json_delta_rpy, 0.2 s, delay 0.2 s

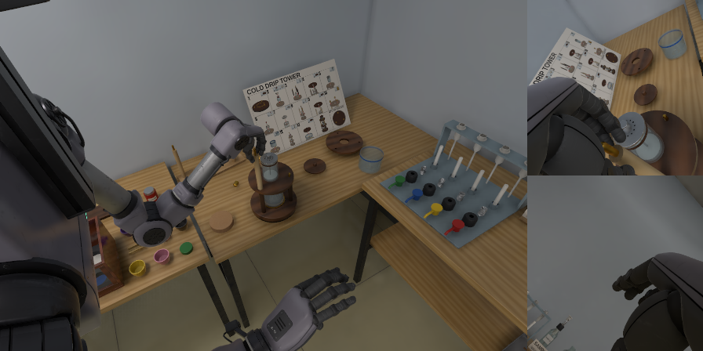R 399 -185 339, 87 -8 -49, 50 20 84, 96, tips 15 -12 123, 26 105 124, 5 106 125, -16 106 122, -40 102 103. L 495 314 305, 2 1 -100, -87 -50 -2, 24, tips 15 -27 124, 22 -66 125, 5 -66 125, -11 -41 64, -27 -38 58. Base. Camera 218 -385 925, 28 67 -69, 88 -47 -10

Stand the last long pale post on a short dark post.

{"left": {"position": {"x": -14.5, "y": 27.9, "z": 5.6}, "rotation": {"roll": 0.0, "pitch": -0.2, "yaw": 6.1}, "grip": 0.37, "thumb": {"thumb_x": 0.0, "thumb_y": 1.4, "thumb_z": 0.0}}}
